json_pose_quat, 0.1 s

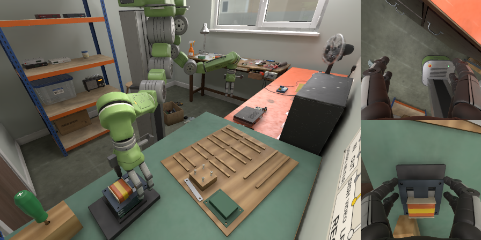R 121 -728 934, 0 -1 -100, 86 -52 0, 92, tips 18 -53 147, 18 54 147, -18 59 146, -18 -60 146. L 449 251 846, 0 0 -100, 0 -100 0, 126, tips 18 74 147, 18 -74 147, -18 -74 147, -18 74 147. Base. Camera 349 -1036 1378, -19 82 -54, 98 21 -3
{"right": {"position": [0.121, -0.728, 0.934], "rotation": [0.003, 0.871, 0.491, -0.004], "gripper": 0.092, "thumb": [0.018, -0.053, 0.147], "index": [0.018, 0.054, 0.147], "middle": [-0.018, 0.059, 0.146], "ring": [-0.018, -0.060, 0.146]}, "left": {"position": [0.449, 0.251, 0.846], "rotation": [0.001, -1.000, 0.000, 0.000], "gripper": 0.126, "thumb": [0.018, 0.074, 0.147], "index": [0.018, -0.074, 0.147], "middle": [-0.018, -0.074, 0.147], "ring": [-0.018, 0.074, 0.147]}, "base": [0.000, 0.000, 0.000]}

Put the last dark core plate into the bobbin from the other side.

{"right": {"position": [0.114, -0.737, 0.934], "gripper": 0.077, "thumb": [0.018, -0.046, 0.147], "index": [0.018, 0.042, 0.148], "middle": [-0.018, 0.060, 0.146]}}
